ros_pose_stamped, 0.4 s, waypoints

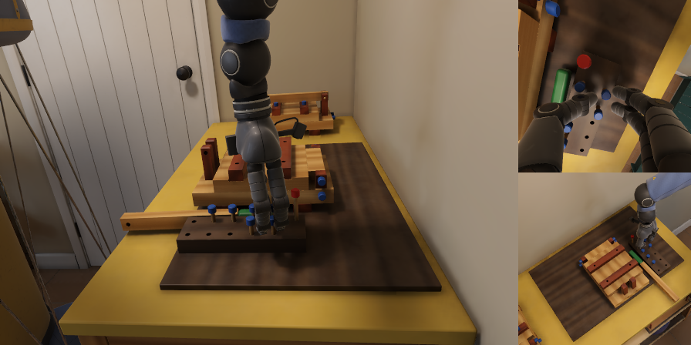R 685 -458 79, 5 -9 -100, 3 -100 9, 24, tips 0 -24 177, 15 22 178, -15 23 178. Base. Camera 605 -980 394, 12 91 -40, 98 -17 -8
pose: {position: {x: 0.6852, y: -0.4580, z: 0.0792}, orientation: {x: 0.999, y: 0.015, z: 0.023, w: 0.044}}
gripper: {position: 0.0238}
thumb: {thumb_x: 0.0000, thumb_y: -0.0239, thumb_z: 0.1765}
index: {index_x: 0.0152, index_y: 0.0224, index_z: 0.1783}
middle: {middle_x: -0.0152, middle_y: 0.0225, middle_z: 0.1782}
base: {forward: 0.0000, left: 0.0000, turn_left: 0.000}

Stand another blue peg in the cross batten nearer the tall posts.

pose: {position: {x: 0.6849, y: -0.4575, z: 0.0786}, orientation: {x: 0.999, y: 0.015, z: 0.023, w: 0.043}}
gripper: {position: 0.0135}
thumb: {thumb_x: 0.0000, thumb_y: -0.0189, thumb_z: 0.1765}
index: {index_x: 0.0152, index_y: 0.0163, index_z: 0.1783}
middle: {middle_x: -0.0152, middle_y: 0.0175, middle_z: 0.1782}
